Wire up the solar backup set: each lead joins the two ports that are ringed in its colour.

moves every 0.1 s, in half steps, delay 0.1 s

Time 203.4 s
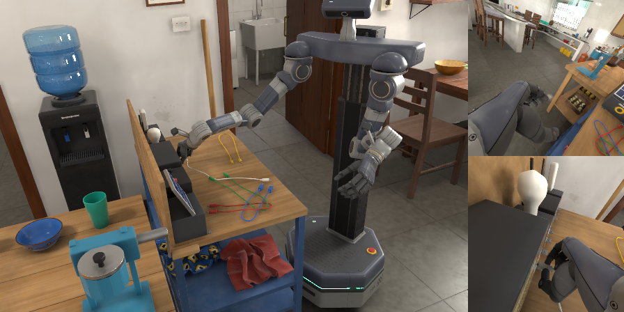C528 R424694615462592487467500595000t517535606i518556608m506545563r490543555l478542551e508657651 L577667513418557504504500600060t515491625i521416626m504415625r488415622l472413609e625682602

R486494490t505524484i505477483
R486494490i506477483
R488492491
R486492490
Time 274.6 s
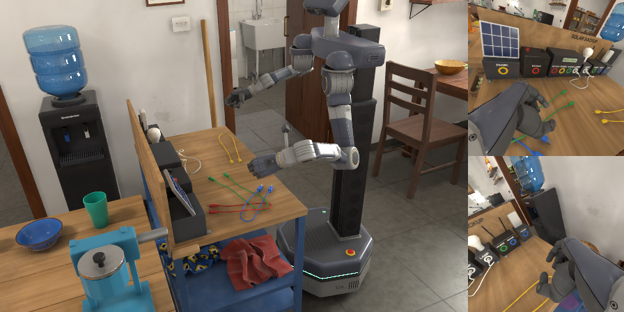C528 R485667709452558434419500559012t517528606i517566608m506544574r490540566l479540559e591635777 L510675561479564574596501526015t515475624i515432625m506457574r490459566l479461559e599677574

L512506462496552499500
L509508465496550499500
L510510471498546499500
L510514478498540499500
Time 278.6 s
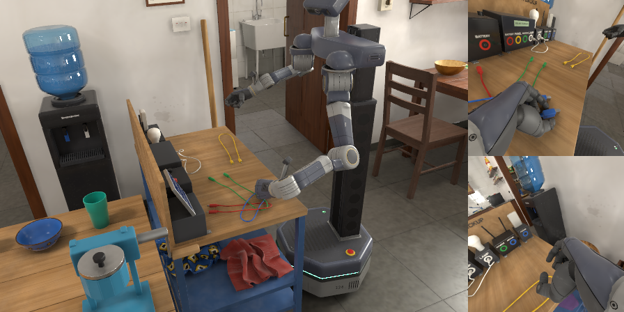C528 R485667709452557434419500559012t517528606i517566608m506544574r490540566l479540559e591635777 L523701562528567569593500462010t515471624i515435625m506457574r490459566l480461559e593669561

Lt500496500
Lt500495500i500504500
Lt500495500i500504500
L501498498501498498500t500495500i500504500
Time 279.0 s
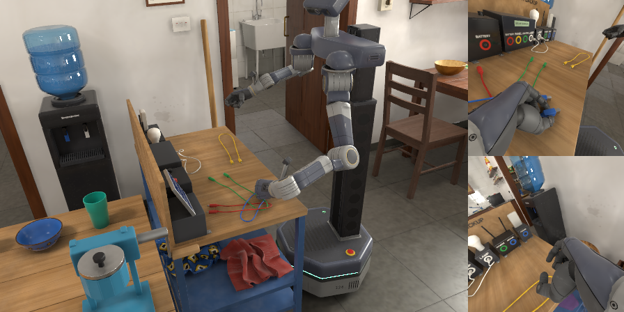C528 R485667709452557434419500559012t517528606i517566608m506544574r490540566l479540559e591635777 L522701562528567569593501462003t515466625i516439625m506457574r490459566l480461559e592669560

L500488500t500497499i500503499
L499474502501496496500t501489496i502511496m500500498r500500498l500500499
L496460507504488493500t501482493i503518493m500500497r500500497l500500497
L492454514505478487500t502479493i504520493m500500497e515506506
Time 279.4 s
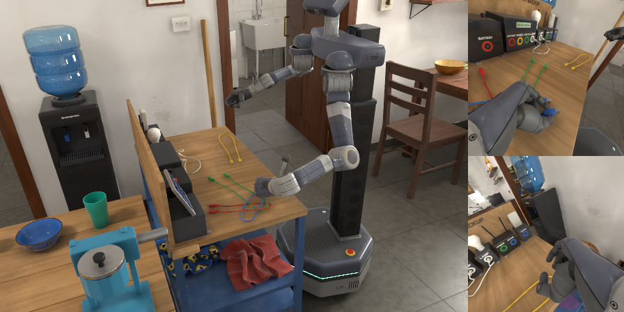C528 R484667709452558434419500559012t517528606i517566608m506544574r490540566l479540559e591635777 L522697562527566570594498465001t515464624i516441625m506456573r490459565l479461559e593669560

L486460521507468481500t502480493m500500497r500500497l501500497
L481468524508462477500i503519493m500500497r500500497
L481476526509458475500m500500497l501499498
L480480528509456473500m500500497r500500497l500500498
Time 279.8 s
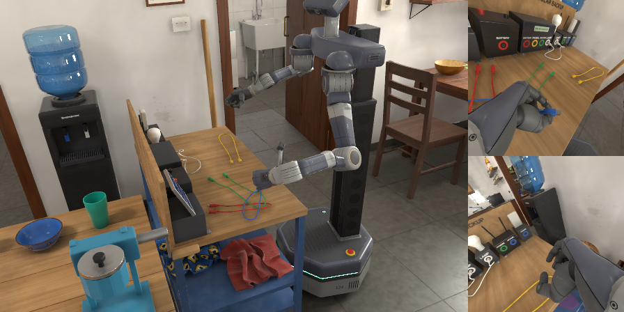C528 R485667709452557434419500559012t517528606i517566608m506544574r490540566l479540559e591635777 L518689567518559579598485489000t514463624i519441626m506456570r491460562l480461556e596672564

L480482528509458475500
L483484526506460477500m500500497r499500497l500500498
L485486525506464479500
L488486522507470481500t505481493m500500497r500499498l500499498
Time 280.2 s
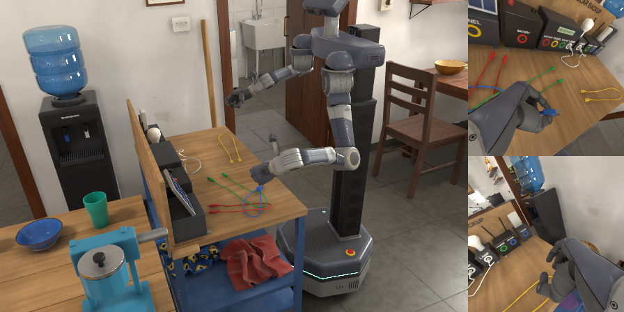C528 R485667709452558434419500559012t517528606i517566608m506544574r490540566l479540559e591635777 L513685573502553585593467519000t513463624i518441626m506456566r490460559l479460553e598676572

L489488518506476485500
L490490514503480488500e502502507
L496494507502488492500m500499498r499499499l500499499
L501498502
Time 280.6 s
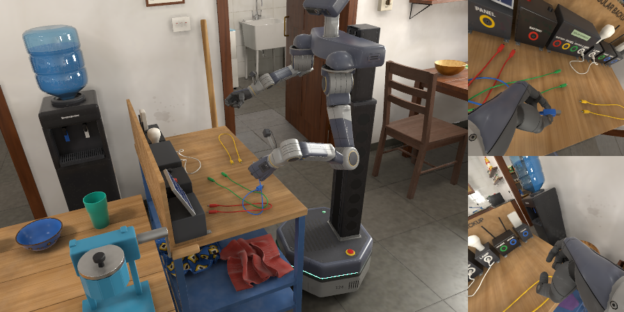C528 R485667709452557434419500559012t517528606i517566608m506544574r490540566l479540559e591635777 L510683577492550586584456533000t514463624i518441626m506456564r491459557l479460552e598678576

hold
Lt505481493r500499499
hold
B503495498
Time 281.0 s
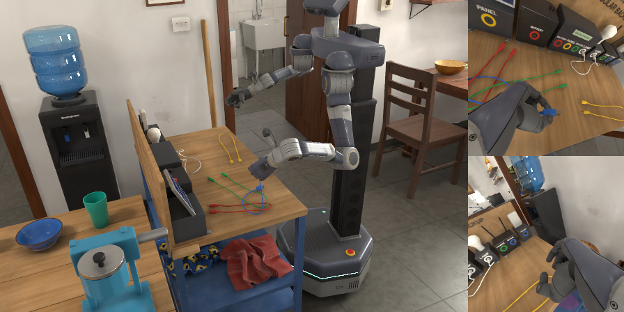C528 R485667709452557434419500559012t517528606i517566608m506544574r490540566l479540559e591635777 L510683577492550586583456533000t514463624i518441626m506455562r490458556l478459551e599678576

B507485495
B512474491
B516464487
B520456484
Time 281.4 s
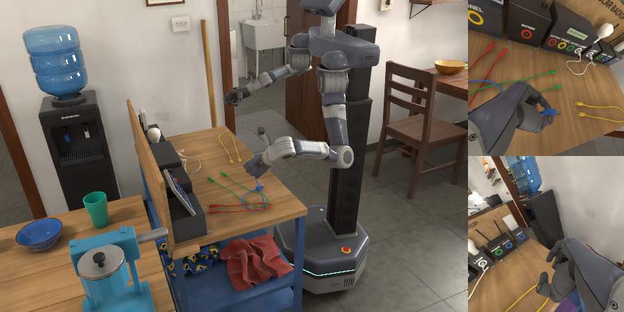C528 R481666718450558435420499560012t517528606i517566608m506544574r490540566l479540559e589635783 L504683585494549587584456531000t514463624i518441626m506455562r490458556l478459551e594678581

B523450482
B525445480
B526443479
B527442479
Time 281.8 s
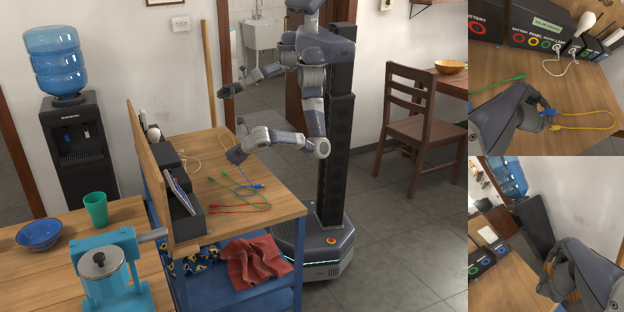C528 R471667747447558438424500565012t517528606i517566608m506544574r490540566l479540559e583635804 L485683613499550587586456526000t514463624i518441626m506455562r490458556l478459551e576678602

B526444480
B524447481
B522453482
B519460485
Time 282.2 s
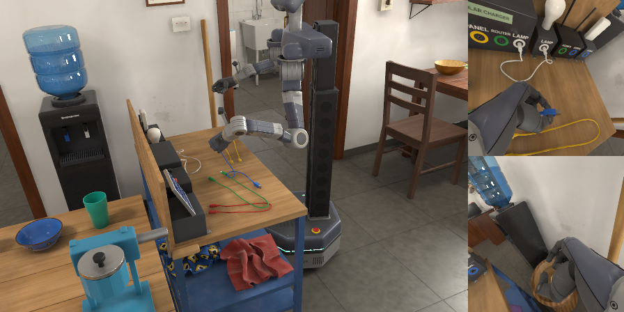C528 R461667778443557441428500569012t517528606i517566608m506544574r490540566l479540559e577635828 L468683644504550586587456521000t514463624i518441626m506455562r490458556l478459551e558678627

Lt506481493r500499500l500499500 B514468488
B510478492
B505489496
hold
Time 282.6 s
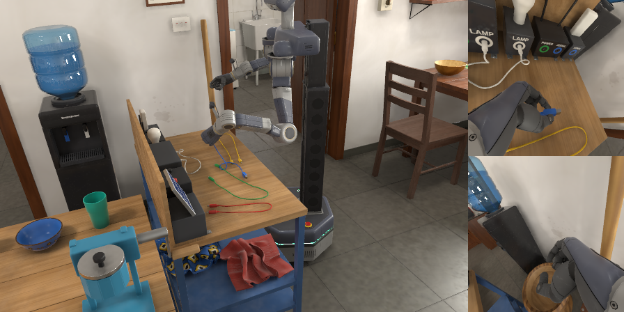C528 R458667795441557443430500572012t517528606i517566608m506544574r490540566l479540559e575635842 L460683660507550586588456518000t516463624i518441626m506455562r490457556l478458551e548678643

hold
hold
hold
hold
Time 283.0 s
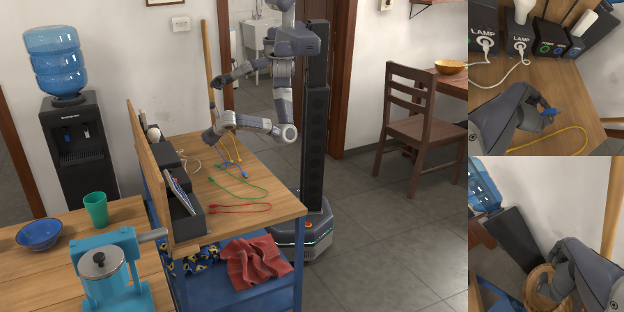C528 R458666793441558443430500572012t517528606i517566608m506544574r490540566l479540559e575635843 L460683659507550586588456518000t517463625i518441626m506455562r490457556l478458551e547678643

Lt502480492
hold
hold
L495500505503490497500
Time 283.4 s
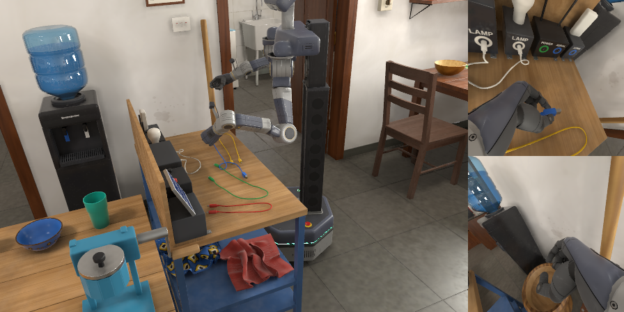C528 R458667794441557443430500572012t517528606i517566608m506544574r490540566l479540559e574635843 L460683660507550586588456518000t516463624i518441626m506455562r490457556l478458551e547678643

L484500514506478491500
L477498523510470486500
L473498526513464483500
L470498529515458481500
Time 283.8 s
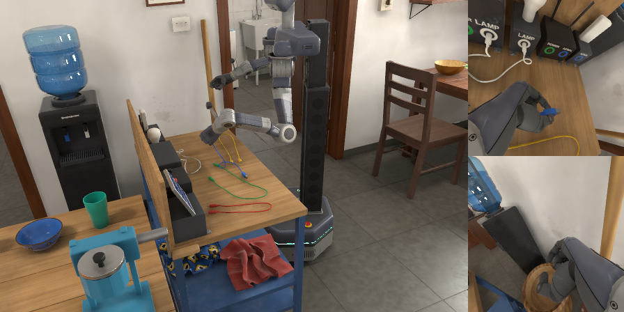C528 R458667794441558443430500572012t517528606i517566608m506544574r490540566l479540559e574635843 L455683663495545589580448530000t516463624i518441626m506455562r490457556l478458551e547679647

L467498531515454481500
L467498533516452479500
L466498535516452479500
L466498535516454479500
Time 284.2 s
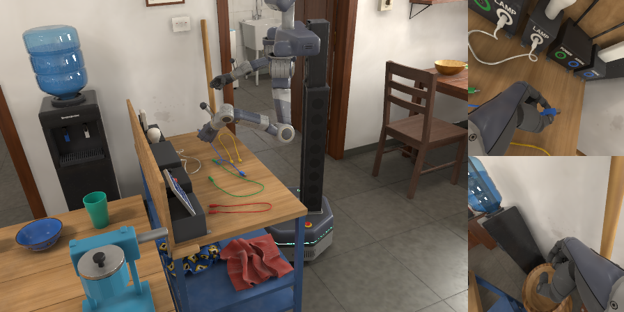C528 R458667794441557443430500572012t517528606i517566608m506544574r490540566l479540559e574635843 L447682670470537588556432547000t516463624i518441626m506455562r490457556l478458551e546681653

L464498534516454479500
L462500535520454480500t501481493e476496488
L461500537523454483500e473494487
L459504539527456484500
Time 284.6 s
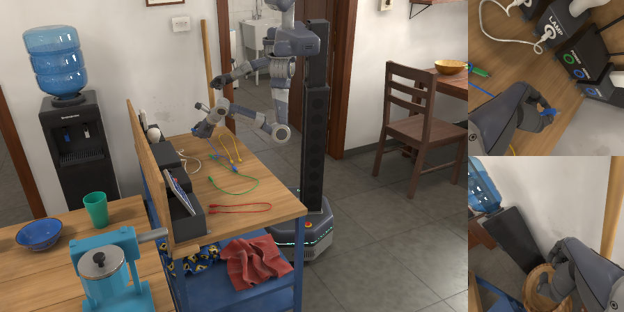C528 R458667794441557443430500572012t517528606i517566608m506544574r490540566l479540559e574635843 L437682678446532578527419552000t515463624i518441626m506455562r490457556l478458551e542681653

L456506542530456487500
L451510543534458490500
L451512545536460495500
L451512545538462498500
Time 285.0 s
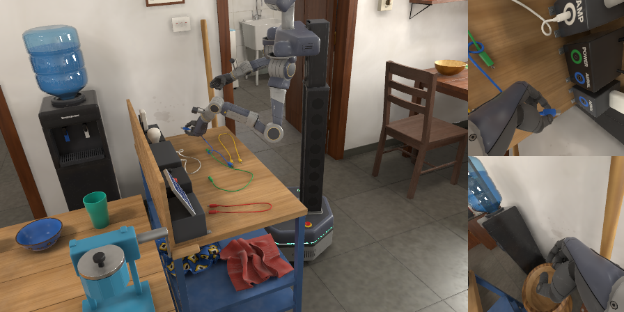C528 R458667794441557443430500572012t517528606i517566608m506544574r490540566l479540559e574635843 L426683687426521564505407536000t514463624i518441626m506455562r490457556l478458551e535680652

L453512544536464497500
L455512536532468496500
L455514530530472497500e470496519
L455520521525476498500e475500533
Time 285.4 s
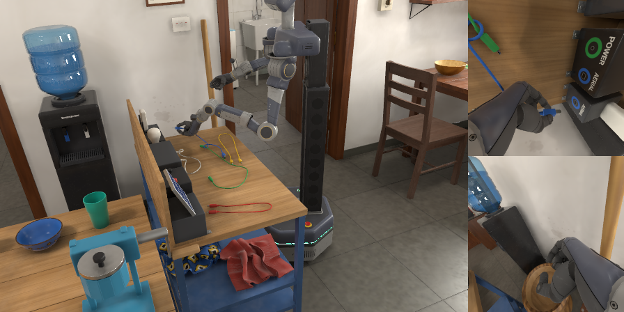C528 R458667794441557443430500572012t517528606i517566608m506544574r490540566l479540559e574635843 L414686696412508546496401511000t514463624i518441626m506455562r490457556l478458551e529679655

L457524514519480499500e480502544
L465524505511488499500e483500535
L476522498506496500500e487498517
L487512493502498501500e494498507
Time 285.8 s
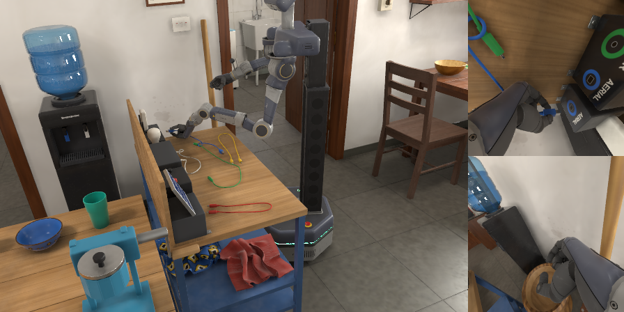C528 R458667794441557443430500572012t517528606i517566608m506544574r490540566l479540559e574635843 L405691698407504536495400499000t514463624i518441626m506455562r490457556l478458551e524679662

hold
L502498499
hold
hold
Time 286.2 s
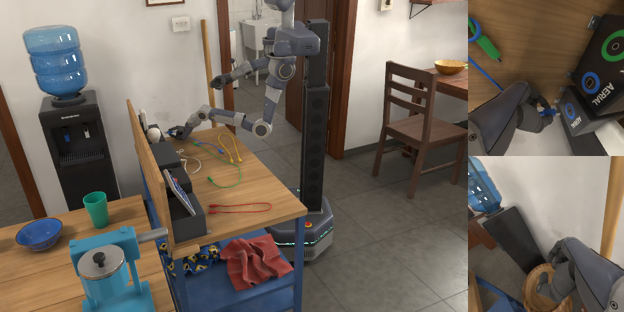C528 R458667794441557443430500572012t517528606i517566608m506544574r490540566l479540559e575635843 L404692698407504536495400498000t514463624i518441626m506455562r490457556l478458551e523679663

L501498498503500497500
L499496496508500494500
L496494493510500492500e486496507
L492496492509500490500
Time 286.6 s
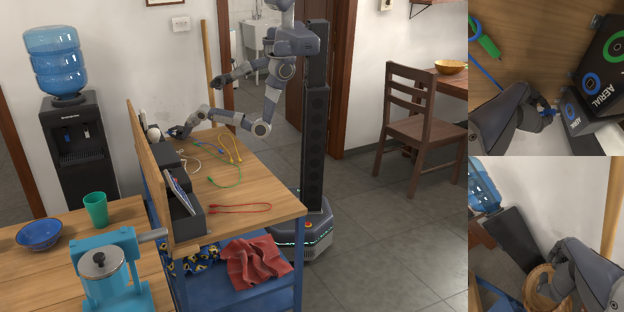C528 R458667794441557443430500572012t517528606i517566608m506544574r490540566l479540559e574635843 L404692697407506536492400495000t514463624i518441626m506455562r490457556l478458551e522679663

L487496493506502491500
L484496490505500495500
L484498490
L487498493
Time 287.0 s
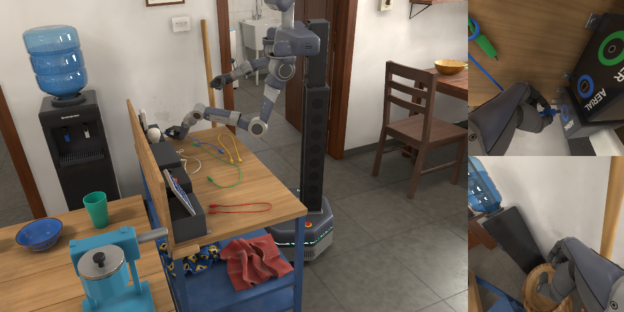C528 R458667794441557443430500572012t517528606i517566608m506544574r490540566l479540559e574635843 L401691696407509537487401490000t514463624i518441626m506455562r490457556l478458551e518677663

L489498495
L491500496
L494500500
L495500503
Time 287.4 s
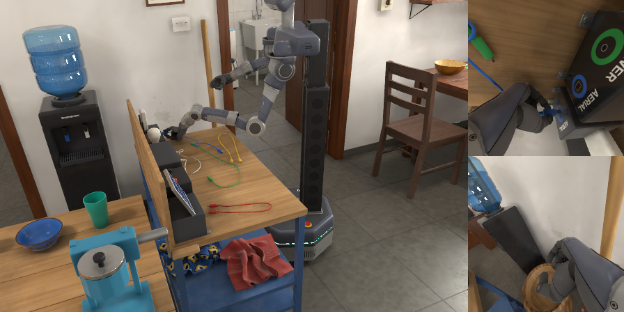C528 R458667794441557443430500572012t517528606i517566608m506544574r490540566l479540559e575635843 L398692695407509537486401490000t513463624i518441626m506455562r490457556l478458551e515676663

L495502505
L493502504
hold
hold
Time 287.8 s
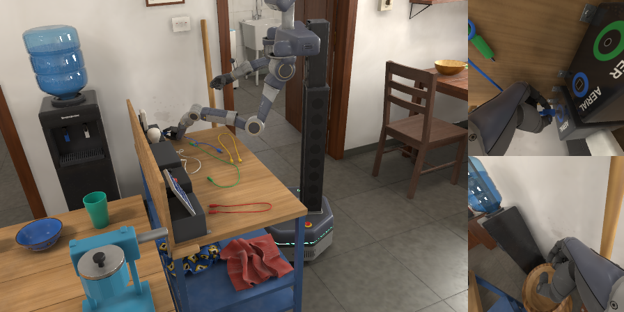C528 R458667794441557443430500572012t517528606i517566608m506544574r490540566l479540559e574635843 L397692696407509536486401490000t512463624i518441626m506455562r490457556l478458551e514675663

L497498497
L497498495
L498494493
L496492491
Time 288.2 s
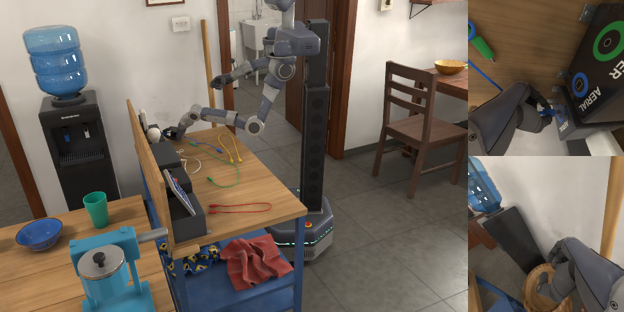C528 R458667794441557443430500572012t517528606i517566608m506544574r490540566l479540559e574635843 L397692696407509537486401490000t512462624i518441626m506455562r490457556l478458551e514675663

L494492490
L494492490
hold
hold
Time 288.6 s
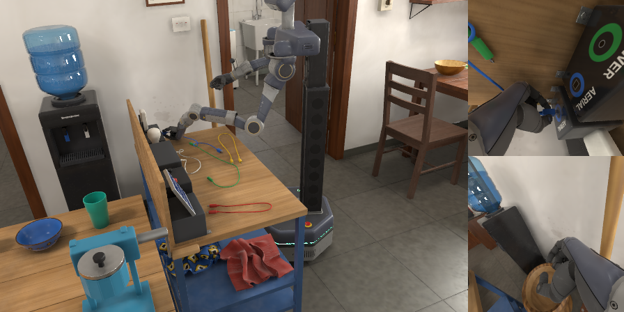C528 R458667794441557443430500572012t517528606i517566608m506544574r490540566l479540559e574635843 L396692695407510537486402490000t513462624i517441626m506455562r490457556l478458551e514675663

hold
L495494495t505474489i503528487m500500501
L492494492t506471486i504531484
L490494491t506470486
L486494490i505532484
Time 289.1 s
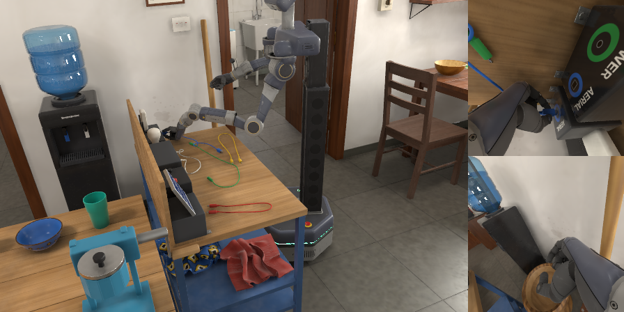C528 R458667794441557443430500572012t517528606i517566608m506544574r490540566l479540559e574635843 L396692695408510537486402490000t512462624i517441626m506455563r490457556l478458551e513675663

L486494490m500500499
L484494490
L482492489
L482492489
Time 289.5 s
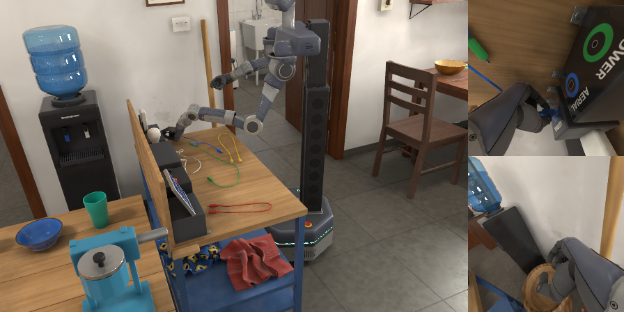C528 R458667794441557443430500572012t517528606i517566608m506544574r490540566l479540559e574635843 L394692694408510537485402490000t511461624i516441626m506455562r490457556l478458551e512674663

L484492490
hold
L487494495
L490494497
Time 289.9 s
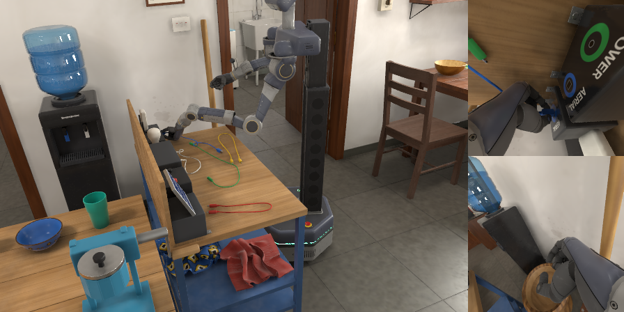C528 R458667794441557443430500572012t517528606i517566608m506544574r490540566l479540559e574635843 L394691694408510537485402490000t511461624i516441626m506455562r490457556l478458551e511674662

L496496499
L500498500
L500498500
L500498500
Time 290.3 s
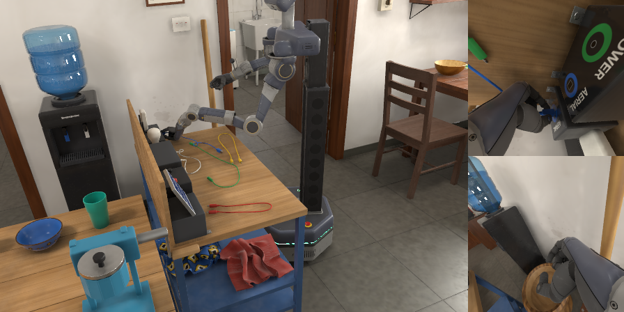C528 R458667794441557443430500572012t517528606i517566608m506544574r490540566l479540559e574635843 L394692694407509537486402490000t512462624i516441626m506455562r490457556l478458551e512674663

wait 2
L500498500t506473488i505528486m500500501l500501500
L502498501t505488495i503514494m500500502r500502504l501502503
Lt503506500i500498499m500501507r500504506l501502506
L502498501t502512501i498492500m500501510r500502505l501502507
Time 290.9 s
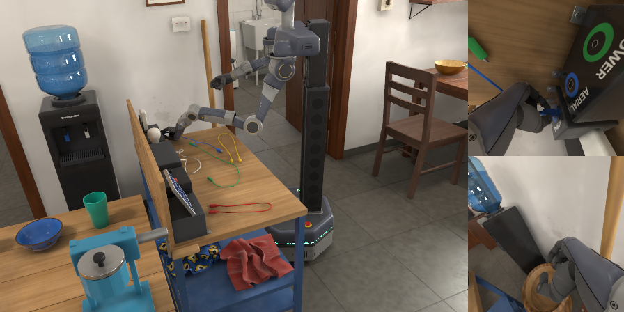C528 R458667794441557443430500572012t517528606i517566608m506544574r490540566l479540559e574635843 L394692694407509537486401490000t513462624i517440626m506455564r490458558l478459553e512674663

L504498501t502513501i498491500r500501504
L508498500i498492500m500500505r500500504
L520498493t500503500i499498500r500500504l500500502
L537494485m500500501r500500505
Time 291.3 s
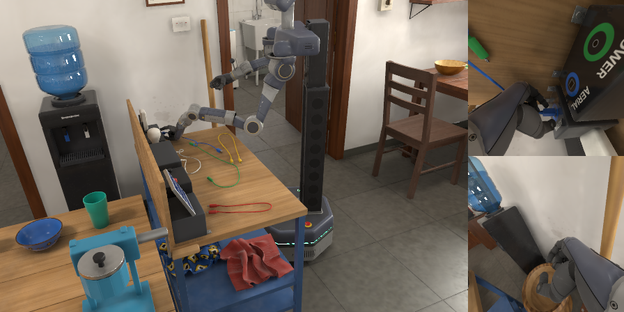C528 R458667794441557443430500572012t517528606i517566608m506544574r490540566l479540559e575635843 L395691694407509536486401490016t515475625i515431625m506456573r490461564l479461558e513675663

L553478481i500501500m500500501r500499505
L565460480498502501500
L573438482491506504500r500499500
L577428483481510508500r500500498
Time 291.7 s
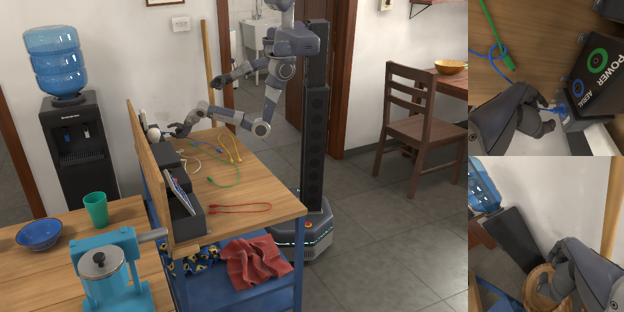C528 R458667794441557443430500572012t517528606i517566608m506544574r490540566l479540559e575635843 L408685690408509537487401492015t515474625i515431626m506457574r490460569l478461560e521678663

L570446479470518513500
L560470475459524516500r500500498
L555482471454526517500
L556484469454526519500
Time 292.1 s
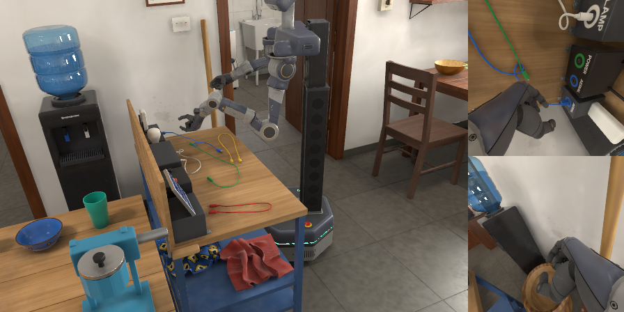C528 R458667794441557443430500572012t517528606i517566608m506544574r490540566l479540559e574635843 L422675686413511548497402518015t515474625i515432625m506457574r490460566l478461560e531681664

L556484469454526519500
L555484471452526516500
L551484470452526516500
L547484469454526517500
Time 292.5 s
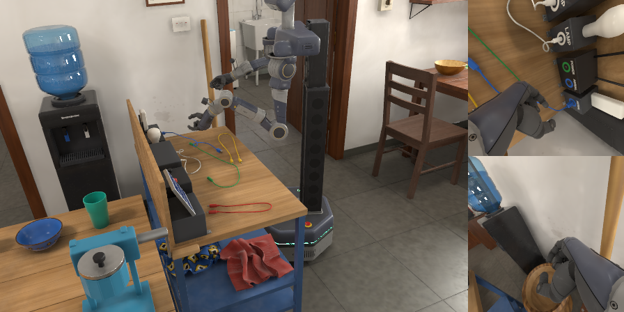C528 R458667794441557443430500572012t517528606i517566608m506544574r490540566l479540559e574635843 L435672680422520559517415551015t515474625i515432625m506457574r490460566l478461560e542683667

L542486467454526519500
L538488466454528519500
L534488464454528517500
L531488463454526517500
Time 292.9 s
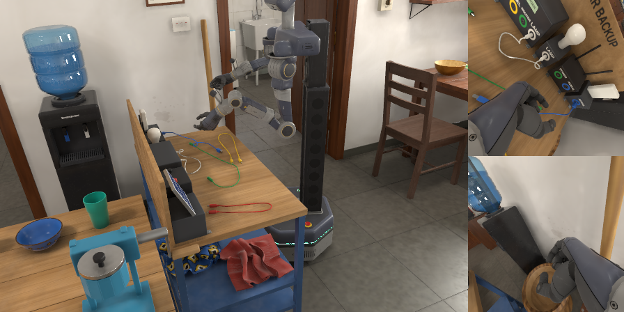C528 R458667794441557443430500572012t517528606i517566608m506544574r490540566l479540559e574635843 L444670673431532565539441571015t515474625i515432625m506457574r490460566l478461560e551684672

L528488464454526517500
L528490466454526517500
L527490468459524516500
L524492471463520515500
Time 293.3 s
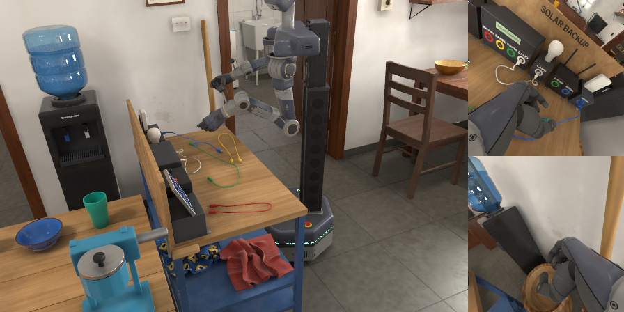C528 R458667794441557443430500572012t517528606i517566608m506544574r490540566l479540559e574635843 L450668665439547564559473576015t515474625i515432625m506457574r490460566l478461560e556683677

L521492476470518513500
L518494480475516510500
L513494483480512507500
L509496488486508507500
